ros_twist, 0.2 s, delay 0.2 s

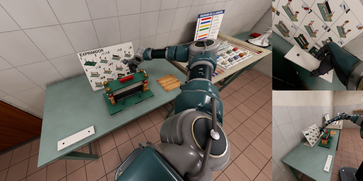R 562 -441 94, -9 3 -100, 97 -24 -9, 46, tips 12 -8 123, 20 53 124, 4 52 123, -10 40 66, -22 39 59. Base. Head -43 52. Camera 108 -58 605, 45 -42 -79, -68 -73 0

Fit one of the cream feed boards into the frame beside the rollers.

twist: {linear: {x: 0.047, y: 0.180, z: 0.046}, angular: {x: 0.05, y: 0.05, z: 0.04}}
gripper: {position: 0.031}
thumb: {thumb_x: 0.000, thumb_y: 0.000, thumb_z: 0.000}
index: {index_x: 0.000, index_y: 0.000, index_z: 0.000}
middle: {middle_x: 0.000, middle_y: 0.000, middle_z: 0.000}
ring: {ring_x: 0.000, ring_y: 0.000, ring_z: 0.000}
little: {little_x: 0.000, little_y: 0.000, little_z: 0.000}
cmd_vel: {linear: {x: 0.000, y: 0.000}, angular: {z: 0.00}}
head: {pan: 0.00, tilt: 0.00}
